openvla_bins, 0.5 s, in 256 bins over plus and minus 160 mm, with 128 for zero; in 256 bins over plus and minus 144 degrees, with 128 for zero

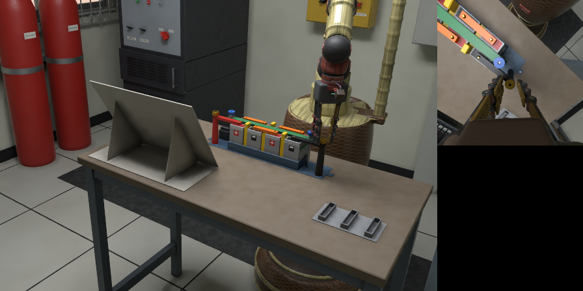R 334 -29 1437, -4 91 42, 99 -2 14, 34. Base. Camera 713, 2 -91 -42

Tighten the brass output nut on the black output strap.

128 128 128 130 81 106 66 128 128 128
